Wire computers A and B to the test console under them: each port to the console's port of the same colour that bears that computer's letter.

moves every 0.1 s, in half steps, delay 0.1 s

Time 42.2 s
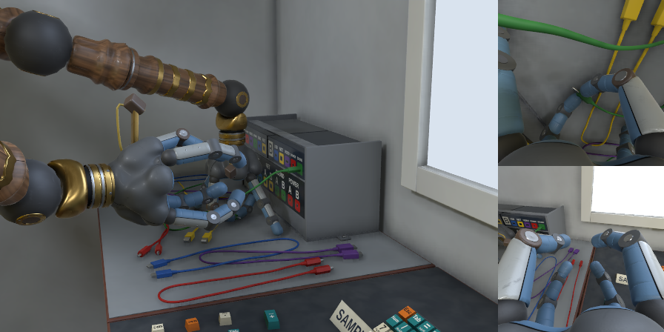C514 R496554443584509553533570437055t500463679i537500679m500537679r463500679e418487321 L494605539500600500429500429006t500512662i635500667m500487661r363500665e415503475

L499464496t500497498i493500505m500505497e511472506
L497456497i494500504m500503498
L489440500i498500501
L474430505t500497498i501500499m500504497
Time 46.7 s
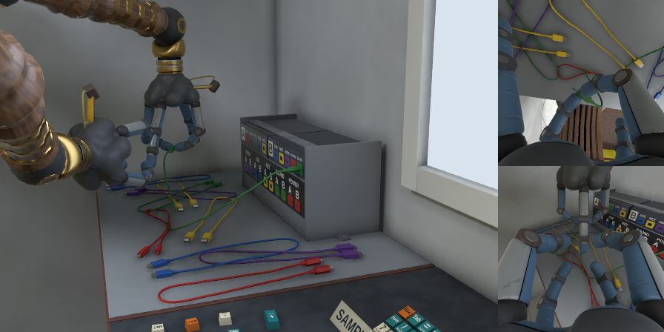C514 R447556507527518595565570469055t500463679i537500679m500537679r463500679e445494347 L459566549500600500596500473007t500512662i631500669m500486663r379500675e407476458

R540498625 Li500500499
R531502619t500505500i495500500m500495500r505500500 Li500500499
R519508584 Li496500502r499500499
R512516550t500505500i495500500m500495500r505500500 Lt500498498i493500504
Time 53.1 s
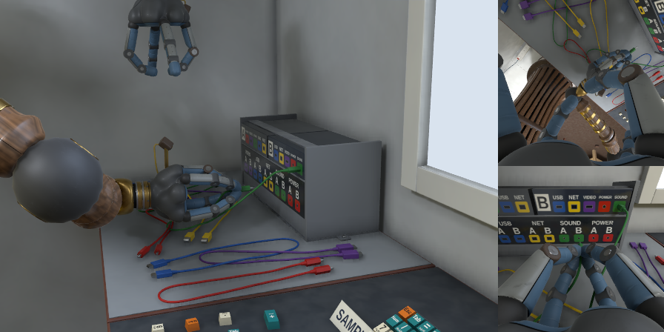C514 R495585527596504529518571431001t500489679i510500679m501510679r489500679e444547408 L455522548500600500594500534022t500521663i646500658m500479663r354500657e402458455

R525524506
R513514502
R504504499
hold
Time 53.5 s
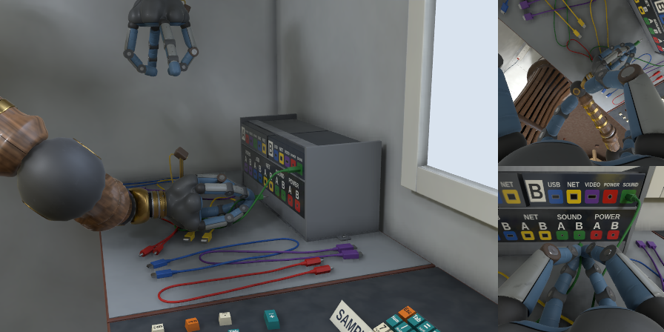C514 R501590529596504529518571431001t500489679i510500679m501510679r489500679e444548411 L455522548500600500594500534022t500521663i646500658m500479663r354500657e402458455

R500500497
hold
R504500499
R517500503500498500500
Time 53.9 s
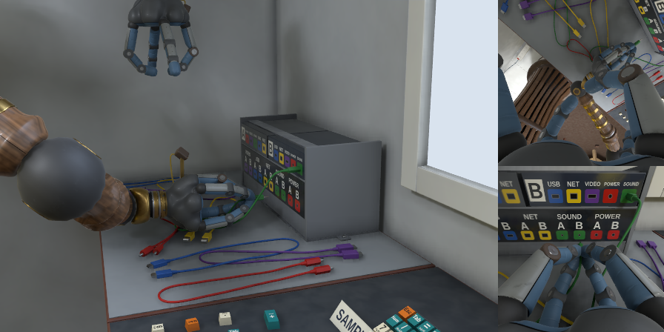C514 R501590529596505529517571431001t500489679i510500679m501510679r489500679e444548411 L455522548500600500594500534022t500521663i646500658m500479663r354500657e402458455

R528502506
R531502509500496500500
R527502508
R518500505
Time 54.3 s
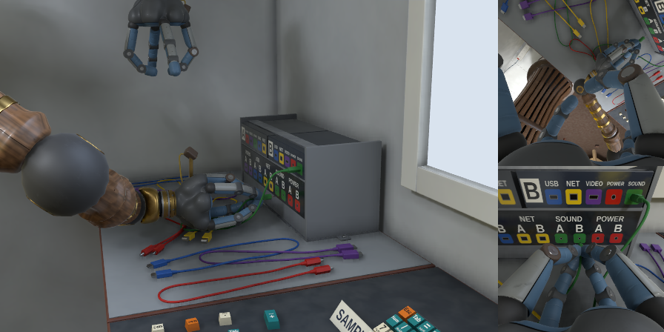C514 R506590531595505531518571432001t500489679i510500679m501510679r489500679e446546412 L455522548500600500594500534022t500521663i646500658m500479663r354500657e402458455

R511500500
R508500500
R508500500
R508500500
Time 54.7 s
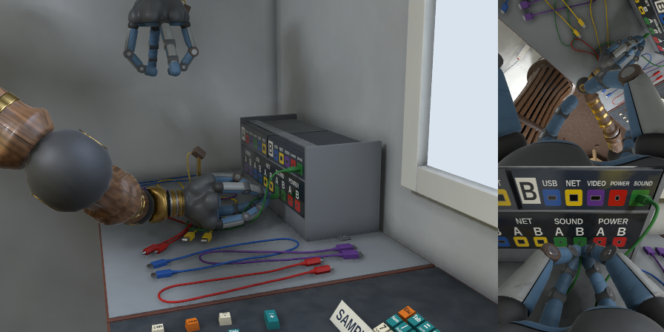C514 R510590532595505531519570432001t500489679i510500679m501510679r489500679e446545413 L455522548500600500594500534022t500521663i646500658m500479663r354500657e402458455

R508500500
hold
R507500499
hold
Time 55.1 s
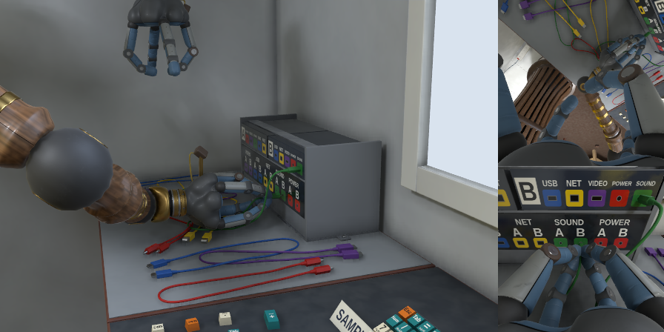C514 R511590533595505531519571432001t500489679i509501679m501510679r489500679e446545413 L455522548500600500594500534022t500521663i646500658m500479663r354500657e402458455

R506500497
hold
R506500497t500515491i477500485m499477485r523500485
R510500499t500519488i472500480m499471480r529500480
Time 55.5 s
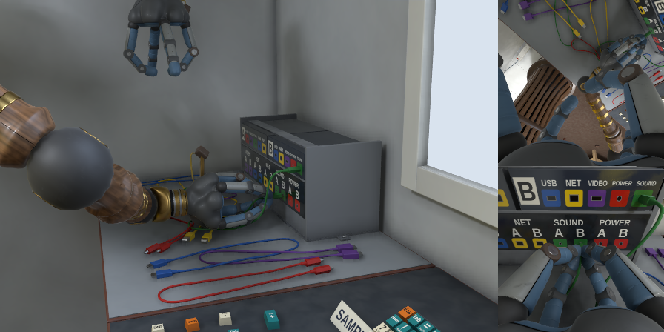C514 R511590533595505531519571432001t500489679i509501679m501510679r489500679e447545413 L455522548500600500594500534022t500521663i646500658m500479663r354500657e402458455

R514500500t500520487i471499479m500471479r529500479
R518500502
R521500502 L501502499
R527500502
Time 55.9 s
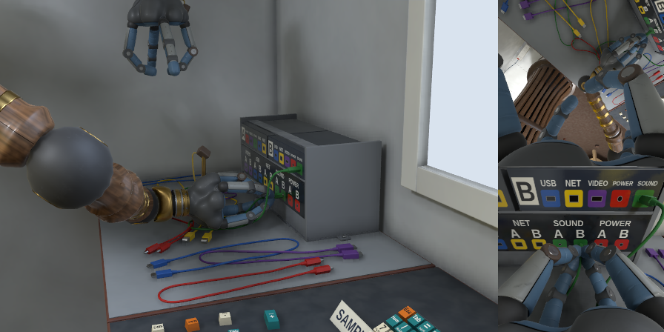C514 R512590533595505531519571432000t500490678i509501678m501509679r489500679e447545414 L455522547500600500594500534022t500521663i646500658m500479663r354500657e402458455

R524500502
R530500502
R532500502
hold
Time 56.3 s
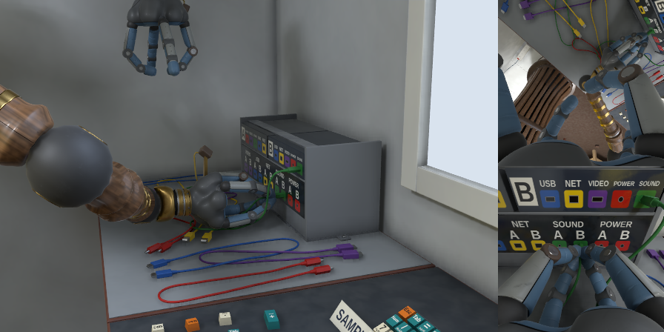C514 R513590534595505531519571432000t500490678i507501677m501509679r489500679e447545415 L455522547500600500594500534022t500521663i646500658m500479663r354500657e402458455

hold
R524500499
R516500496
R509500495
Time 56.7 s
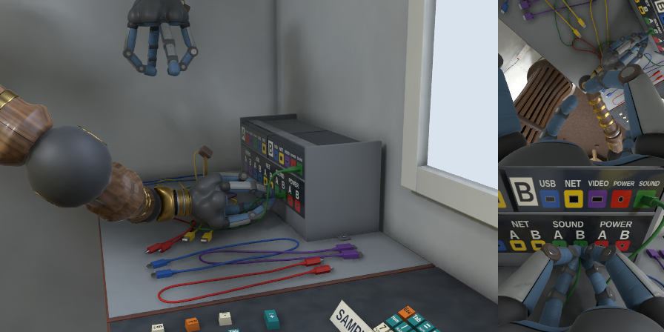C514 R513590534595505531519571432000t500490678i507500677m501509679r489500678e447545415 L455522548500600500594500534022t500521663i646500658m500479663r354500657e402458455

R502500493i474500482m499472480r529500480
R500500494t500512491i483500488m499481486r520500486
R500500494t500498497i501500496m499499495r503500495
R500500494t500489500i514500501m499512500r490500500
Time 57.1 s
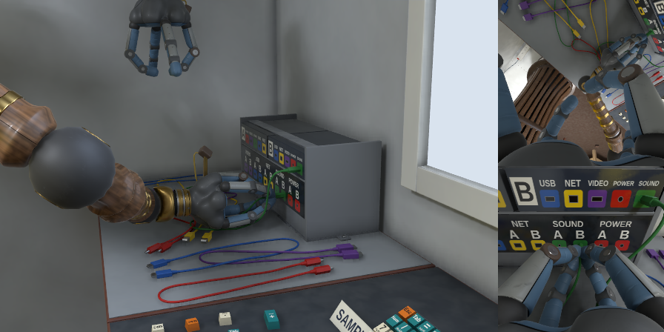C514 R513590533595505531519571432000t500489678i507500677m501509678r489500678e447545414 L456522548500600500594500534022t500521663i646500658m500479663r354500657e402458455

R497500494t500488501i516500502m499514501r488500501
R494500494t500490502i515500503m500514503r488501502
R492500494t500497501i506500502m500510502r494501501
R480500491i501500501m500507502r499500501
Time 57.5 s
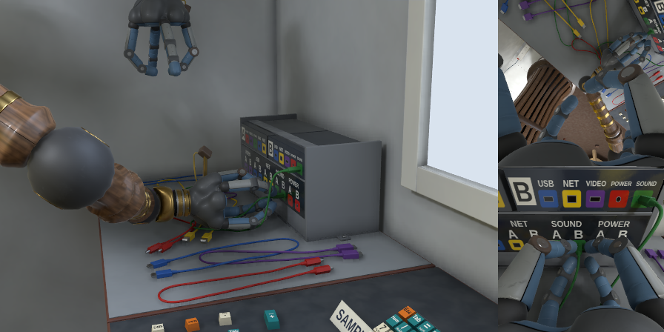C514 R513590533595505531519570432024t500478678i522500678m500521678r478500678e447545413 L456522548500600500594500534022t500521663i646500658m500479663r354500657e402458455

R466500488m499504501r501500500
R452496482m499501501
R440488477 L497504497
R427472473m500497500 L500516500
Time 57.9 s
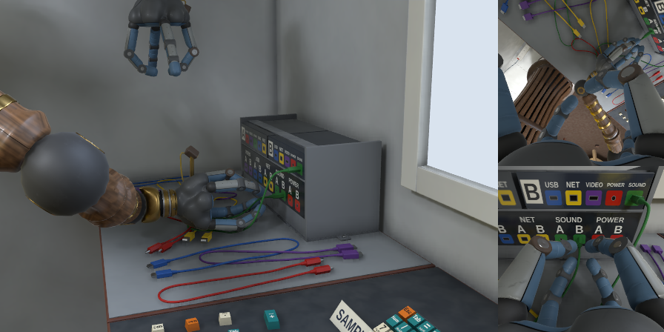C514 R504589530595505531519570432030t500477679i523500679m500527680r477500679e446546410 L456522548500600500594500534022t500521663i646500658m500479663r354500657e402458455

R416456470500500500500m500496499 L504532507
R407448464500492500500m500496499 L508556514e536522538
R403446460500482500500t500497500i503500500m500500499r497500500 L512576521e540530542
R402452453499466501500t500492500i508500500m500507500r492500500e528444434 L514594526e543546545
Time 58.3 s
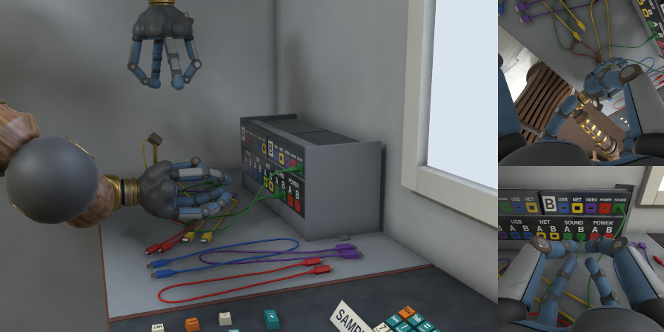C514 R485580524593506536522570432027t500477679i523500679m500524679r477500679e445546402 L457531551499600500594501534022t500521663i646500658m500479663r354500657e404462456

R401458446497452503500t500487500i514500500m500513500r487500500 L516606529e544556549
R402462441496444504500t500489500m500512500r488500500 L515610530e541558549
R404466443494440506500 L515610530500500497500e543560553
R405468444494440503500 L516608531
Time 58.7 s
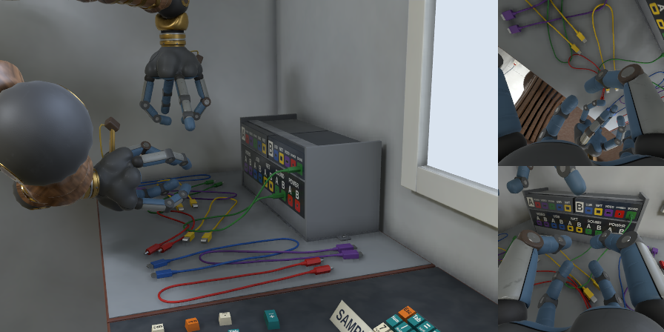C514 R463571513574510566542570442051t500464679i535500679m500535679r465500679e451528381 L461554557499600500594501534022t500521663i646500658m500479663r354500657e410473462

R406468446496440504500 L515606533
R416472453496446504500e499392435 L512598530e533556554
R427478459496452504500e475432424 L512588524e527546552
R444484465497464503500e466466433 L510566516e523538544
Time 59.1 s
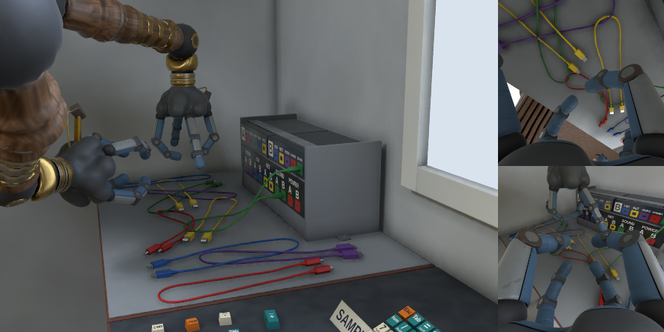C514 R442564504542515589560569460055t500463679i537500679m500537679r463500679e453501361 L464576565499600499594501534022t500521663i646500658m500479663r354500657e416486471

R461490474497474503500e470488451 L505546511e516528534
R481494485499484501500e486496480 L504524504e514516529
R493500493e504500504
hold
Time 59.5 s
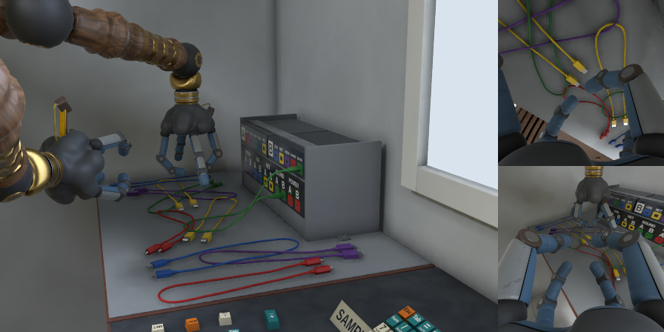C514 R435561500528517595564570468055t500463679i537500679m500537679r463500679e444497347 L465585567500600500594500534022t500521663i646500658m500479663r354500657e417492475

L499500499500500500500
hold
hold
L493504510503500500500
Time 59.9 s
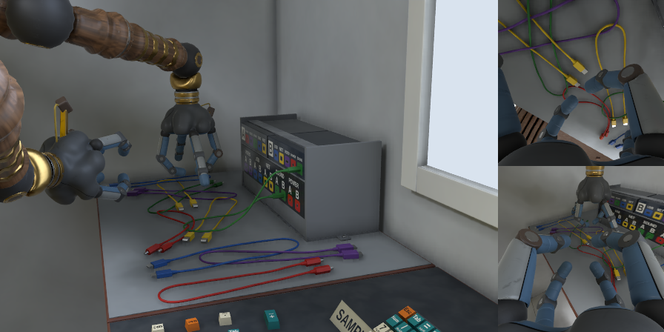C514 R435562500527517595564570469055t500463679i537500679m500537679r463500679e443497346 L465585567500600500594500534022t500521663i646500658m500479663r354500657e417492475

L485508528504502502500
L476514548506502503500
L469518566507502502500
L461524584510502502500e524530563
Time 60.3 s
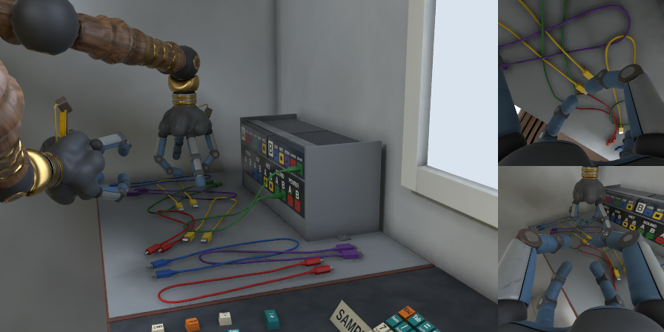C514 R435562500527517595564570469055t500463679i537500679m500537679r463500679e443497346 L462587575498600503594501533022t500521663i646500658m500479663r354500657e418495477

L457526594513502505500e524534568
L460524588513502505500e520536564
L466520574511502503500
L475514552508502500500
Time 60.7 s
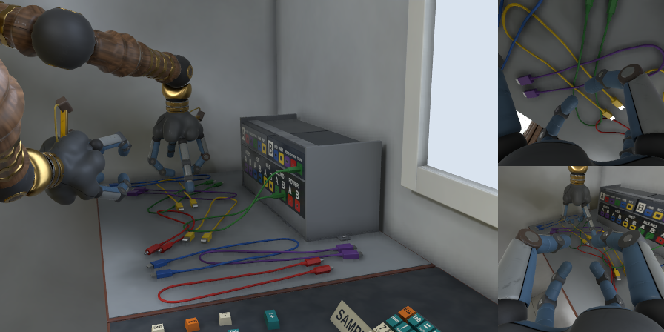C514 R435562500527518595564570469055t500463679i537500679m500537679r463500679e443497346 L453592595496599511595501531022t500521663i646500658m500479663r354500657e422502487

L482510534506502500500
L490518515
L497528503
L499532499
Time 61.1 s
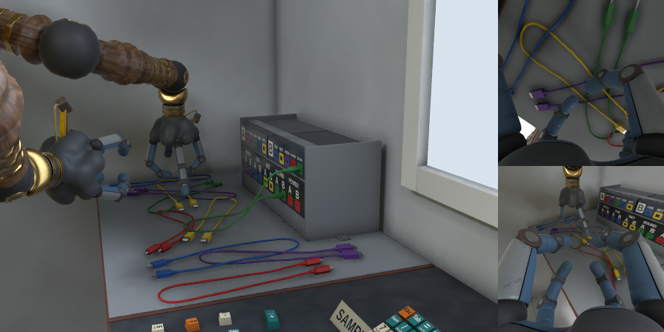C514 R435562500527517595564570469055t500463679i537500679m500537679r463500679e443497346 L450596602495599513595500530022t500521663i646500657m500479663r354500657e422506492

L499528499
L500522497
L502518496
L511512500e509502530
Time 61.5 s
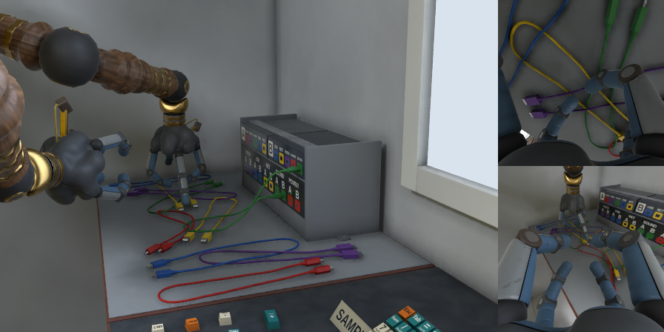C514 R435562500527517595564570469055t500463679i537500679m500537679r463500679e443497346 L450601603495599514595500530022t500521663i646500657m500479663r354500657e422510493

L523504506
L531500509r500500501
L532496511
L524478508
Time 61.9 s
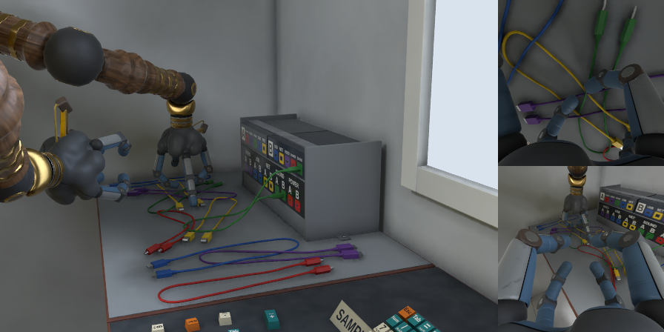C514 R435562500527517595564570469055t500463679i537500679m500537679r463500679e443497346 L456603604495599514595500530022t500521663i646500657m500479663r353500656e423510496

L513460502
L503458497r499500499
L499468496
L499482499
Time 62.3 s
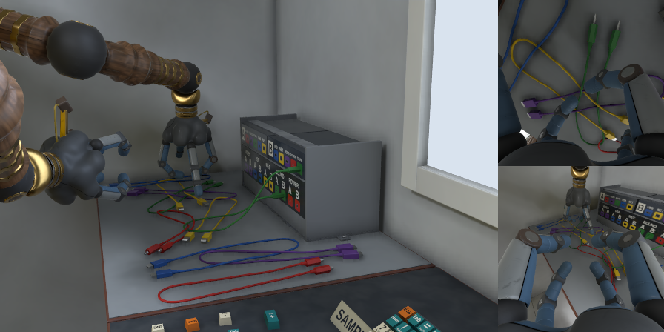C514 R435562500527517595564570469055t500463679i537500679m500537679r463500679e443497346 L458595605496599514595500531022t500521663i646500657m500479663r355500659e424507497

hold
hold
hold
L503496483500496500500e507492516
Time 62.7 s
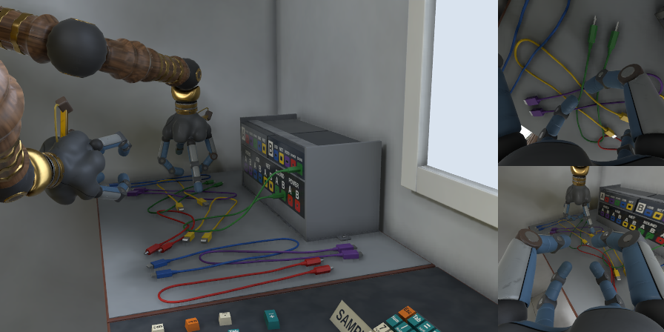C514 R435562500527517595564570469055t500463679i537500679m500537679r463500679e443497346 L459594605496599514595500530022t500521663i646500657m500479663r355500659e424506497

L509492466497494500500
L518486444494490497500
L523482428493486496500
L529476412490484496500e498468474
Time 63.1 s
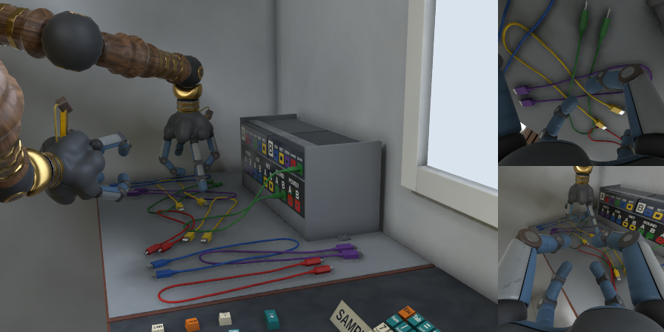C514 R435562500527517595564570469055t500463679i537500679m500537679r463500679e443497346 L461592597496599511593500536022t500521663i646500657m500479663r355500659e424503493

L533474402489482494500e498458472
L532474406490484496500
L526480417490486498500
L520486440493490498500
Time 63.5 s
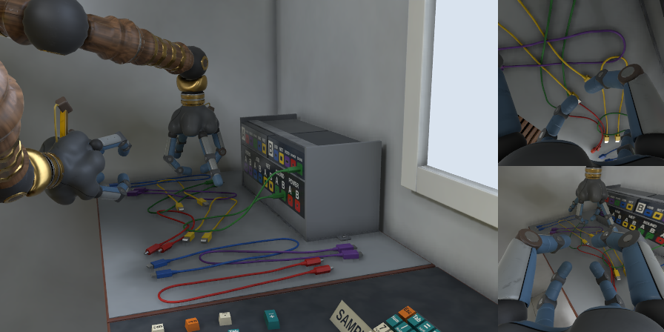C514 R435562500527517595564570469055t500463679i537500679m500537679r463500679e443497346 L468587579499600504589499547022t500521663i646500657m500479663r355500659e421495482

L514490462494492497500
L505496479
L500500492
hold
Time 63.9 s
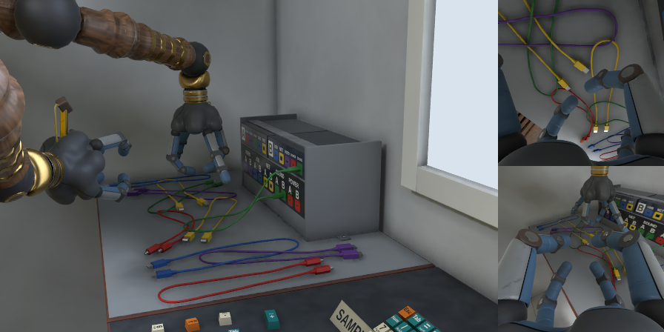C514 R435562500527517595564570469055t500463679i537500679m500537679r463500679e443497346 L471585569500600500585500552022t500521663i646500657m500479663r355500659e419492478

hold
hold
R496500479 L500516500500498500500
R491500462e477506473 L500536503500494500500e513514531
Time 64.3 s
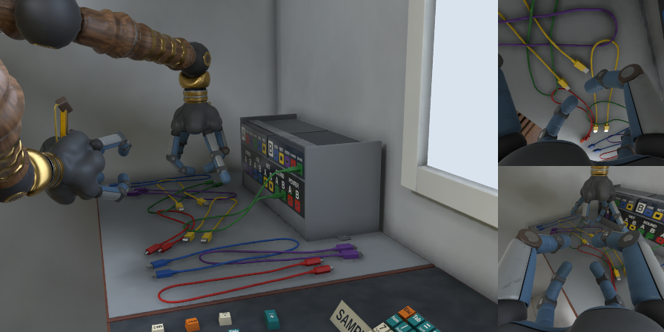C514 R434562500527517595564570469055t500463679i537500679m500537679r463500679e443497346 L471585570500600500585500552022t500521663i646500657m500479663r355500659e419492478

R484502440e445514442 L501556504500488500500
R483502427e439500436 L503564506500486500500
R484502435e452492452 L503562506500488500500
R488502453e461500468 L501552507501490499500
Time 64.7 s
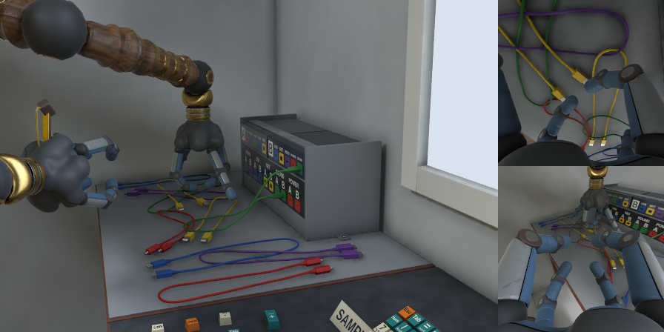C514 R431561487527518595564570468055t500463679i537500679m500537679r463500679e430497332 L471597571499600499581501559022t500521663i646500657m500479663r355500659e420497482

R495502474e481506485 L500538503
R500502489 L500524500
L500520497
L500518497t500498500m500503500
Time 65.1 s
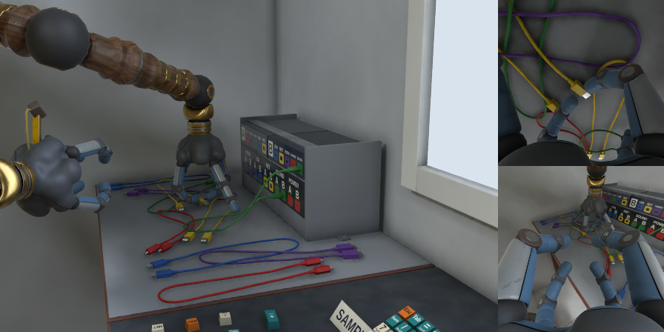C514 R430561484527517595564570469055t500463679i537500679m500537679r463500679e421497325 L472604572500600500579500562022t500521663i646500657m500479663r355500659e420502485

L497512497t500495500m500505500
L497506497
L497506497t500495500m500505500
Lt500495500m500505500
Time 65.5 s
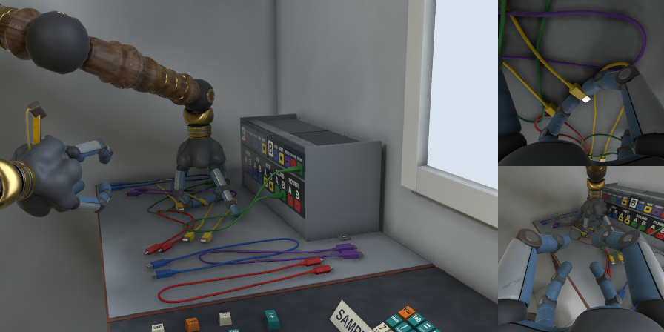C514 R430561483527517595564570469055t500463679i537500679m500537679r463500679e422497325 L472607572500600500579500562014t500517663i646500657m500483663r355500659e420503485

L500508497t500499500m500501500
Lt500494495i496500503m500510493r501500501
Lt500488490i493500506m500519485r504500504
L499504499t500484488i492500506m500525480r508500507
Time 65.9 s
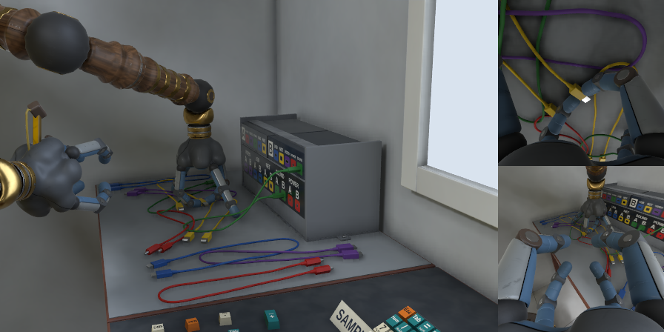C514 R430562484527517595564570469055t500463679i537500679m500537679r463500679e422497326 L472607572500600500579500562010t500515662i644500659m500485662r356500659e420504485

L497494497i492500506r509500507
L499482496i492500506r508500506
L499476496i492500506r508500506
L499470499i492500505r508500505
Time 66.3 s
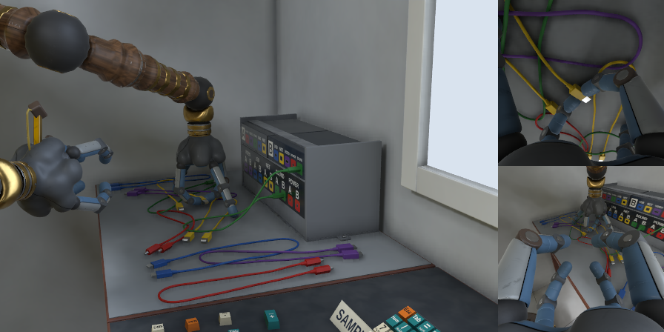C514 R430562484527518595564570469055t500463679i537500679m500537679r463500679e422497325 L472605572500600500579500562009t500514662i637500664m500486662r365500667e420503484

L499462499i492500505r508500505
L500452497i492500505
L500434497i493500504r506500503e513464510
L500420497i493500504r505500503e513452507
